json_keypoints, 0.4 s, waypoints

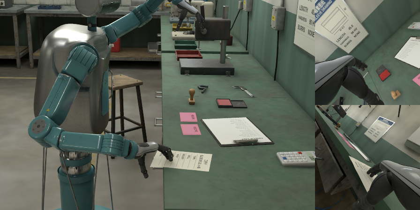R 378 -441 -10, 40 24 -89, 76 45 47, 91, tips 15 -6 124, 21 100 125, 4 100 126. L 525 255 381, 0 0 -100, -100 0 0, 96, tips 15 12 123, 21 -106 124, 4 -106 125. Camera 374 -1931 705, 0 95 -31, 100 0 2
{"right": {"points": [330.2, -469.7, 96.5, 336.0, -466.1, -35.5, 420.2, -416.0, 16.0], "thumb": [15.4, -6.0, 124.2], "index": [21.1, 99.5, 125.4], "middle": [3.7, 99.8, 125.9]}, "left": {"points": [525.6, 255.3, 501.3, 467.3, 255.1, 381.5, 583.3, 255.1, 381.2], "thumb": [15.2, 12.0, 123.1], "index": [21.2, -105.7, 124.2], "middle": [4.1, -106.2, 125.3]}}

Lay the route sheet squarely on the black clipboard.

{"right": {"points": [315.5, -480.2, 82.5, 349.9, -459.3, -39.9, 411.9, -422.6, 19.5], "thumb": [15.5, 4.6, 124.3], "index": [21.0, 90.6, 125.4], "middle": [3.8, 91.9, 125.0]}, "left": {"points": [526.0, 254.2, 501.5, 467.9, 254.2, 381.6, 583.9, 254.1, 381.5]}}
